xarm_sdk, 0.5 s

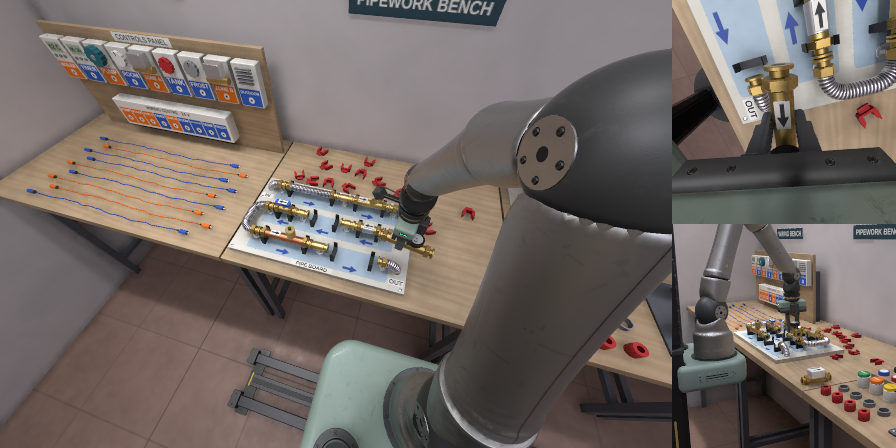R 405 101 128, 1 0 -100, 99 -17 1, 25. Base. Camera 3 170 708, 57 16 -81, 27 -96 0
arm.set_servo_cartesian([405.3, 101.0, 128.1, 179.7, 0.0, 80.1])
arm.set_gripper_position(196)
base.move(0.0, 0.0, 0.0)

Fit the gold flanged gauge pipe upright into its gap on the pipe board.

arm.set_servo_cartesian([375.6, 223.0, 119.7, 179.9, 0.3, 88.2])
arm.set_gripper_position(118)
